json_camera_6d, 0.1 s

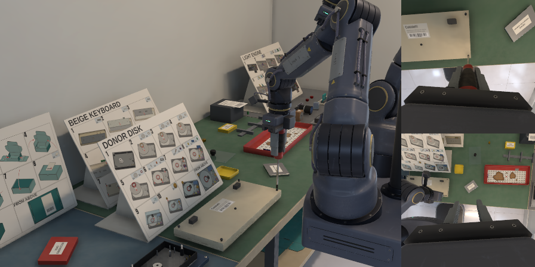R 351 -282 1618, -34 82 47, 39 -33 86, 38. L 233 49 1571, 2 94 35, 66 -27 70, 29. Base. Camera 754, -2 -94 -34
{"right": {"position": [0.351, -0.282, 1.618], "rotation": [-0.855, -0.473, 0.213, 0.395, -0.327, 0.859], "gripper": 0.038}, "left": {"position": [0.233, 0.049, 1.571], "rotation": [-0.754, -0.211, 0.622, 0.657, -0.274, 0.703], "gripper": 0.029}, "base": [0.000, 0.000, 0.000]}

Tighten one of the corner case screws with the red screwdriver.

{"right": {"position": [0.351, -0.282, 1.618], "rotation": [-0.855, -0.473, 0.213, 0.395, -0.327, 0.859], "gripper": 0.038}, "left": {"position": [0.234, 0.049, 1.571], "rotation": [-0.981, -0.042, 0.189, 0.192, -0.342, 0.920], "gripper": 0.000}, "base": [0.000, 0.000, 0.000]}
